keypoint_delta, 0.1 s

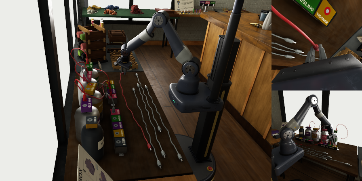R -50 767 1630, -5 94 33, -87 -21 45, 16. Base. Camera 891, 3 49 87, 100 -6 0

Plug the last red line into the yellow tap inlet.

R495482516465504468496511459 B500500500
